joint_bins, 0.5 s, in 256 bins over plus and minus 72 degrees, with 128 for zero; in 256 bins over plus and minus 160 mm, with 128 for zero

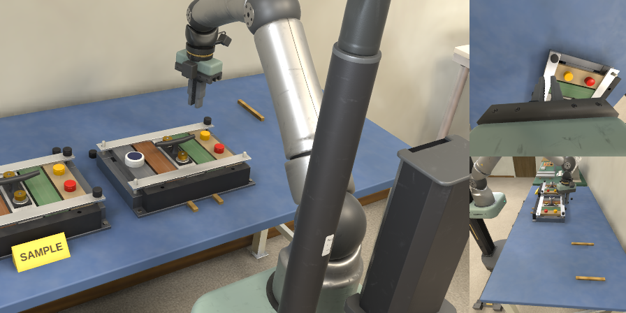R joints 9 43 -3 73 3 64 58, 655 -115 909, 0 0 -100, -94 -34 0, 11. Torso joints 451. Base. Camera -492 622 1592, 68 -52 -52, -55 -83 11

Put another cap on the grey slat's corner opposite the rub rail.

126 129 136 128 122 127 102 32 128 128 128 128
